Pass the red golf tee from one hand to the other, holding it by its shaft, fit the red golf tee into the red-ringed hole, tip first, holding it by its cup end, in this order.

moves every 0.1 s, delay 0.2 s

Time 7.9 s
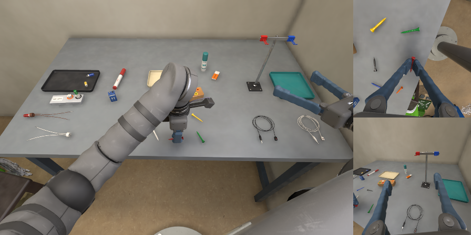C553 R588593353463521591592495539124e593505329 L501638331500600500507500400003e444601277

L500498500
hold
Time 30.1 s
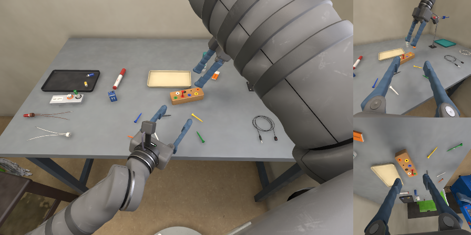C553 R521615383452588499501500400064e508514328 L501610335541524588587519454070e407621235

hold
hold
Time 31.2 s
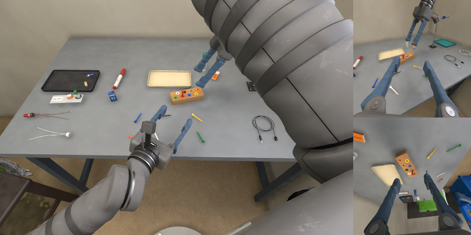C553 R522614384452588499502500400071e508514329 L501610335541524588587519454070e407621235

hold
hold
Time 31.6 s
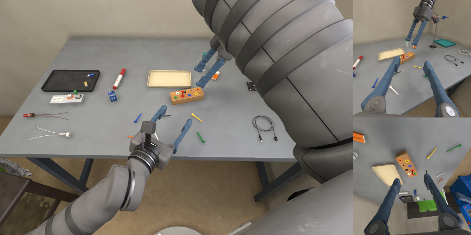C553 R522614384452588499502500400071e508514329 L501610335541524588587519454070e407621235

hold
hold
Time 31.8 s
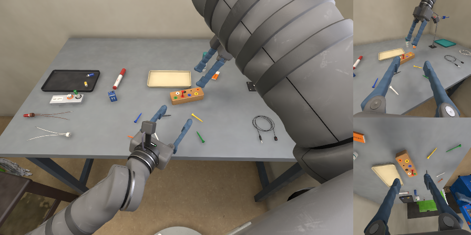C553 R522614384452588499502500400071e508514329 L501610335541524588587519454070e407621235

done
